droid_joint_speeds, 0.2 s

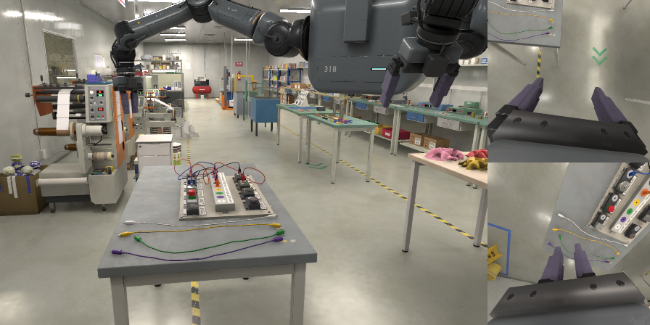R joints 1 116 -50 66 -54 50 -8, 203 -798 1260, 3 12 -99, -97 25 0, 24. L joints 129 52 -116 127 -69 50 -156, 307 182 1352, -41 -29 -87, -57 82 0, 94. Torso joints 658. Base. Camera 1131 310 1408, -81 -53 -24, -55 84 1

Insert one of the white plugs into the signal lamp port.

[0.09, 0.01, -0.05, 0.11, 0.05, -0.17, -0.01, 0.65, 0.00, 0.00, 0.00, 0.00, 0.00, 0.00, 0.00, 0.00, 0.000, 0.000, 0.000, 0.00]
